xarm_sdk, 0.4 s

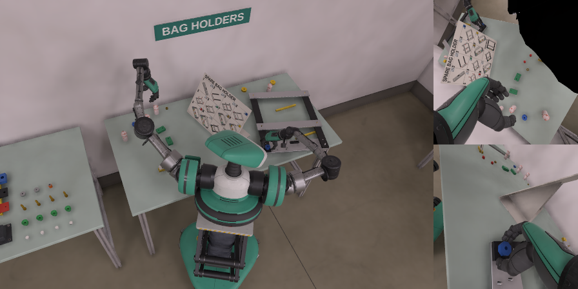R 492 -213 46, 0 -1 -100, 28 96 -1, 41, tips 15 20 124, 24 76 125, 6 76 125, -10 41 58, -22 40 53. L 477 515 357, -4 46 -89, -7 89 46, 44, tips 15 -17 125, 21 -76 125, 4 -76 125, -12 -77 122, -27 -79 109. Base. Camera -754 53 1652, 60 3 -80, 12 -99 6
right.set_servo_cartesian([492.4, -212.9, 46.0, -179.4, 0.0, 163.9])
right.set_gripper_position(362)
right.move_thumb(15.1, 20.0, 123.9)
right.move_index(23.6, 76.1, 125.5)
right.move_middle(6.0, 75.7, 125.1)
right.move_ring(-9.9, 40.7, 58.3)
right.move_little(-21.8, 40.3, 52.6)
left.set_servo_cartesian([476.9, 515.3, 356.8, 152.7, 0.1, -175.3])
left.set_gripper_position(389)
left.move_thumb(14.9, -17.1, 124.7)
left.move_index(21.1, -75.9, 125.3)
left.move_middle(3.8, -76.1, 125.0)
left.move_ring(-12.3, -76.8, 121.8)
left.move_little(-27.4, -78.9, 109.2)
base.move(0.0, 0.0, 0.0)

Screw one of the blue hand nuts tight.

right.set_servo_cartesian([494.6, -211.9, 46.1, -179.8, 0.2, 215.1])
right.set_gripper_position(382)
right.move_thumb(15.2, 17.9, 123.9)
right.move_index(24.1, 76.0, 125.5)
right.move_middle(6.0, 76.1, 124.9)
right.move_ring(-10.0, 40.9, 62.6)
right.move_little(-21.6, 39.8, 56.7)
left.set_servo_cartesian([477.4, 515.5, 356.4, 152.8, 0.0, -175.3])
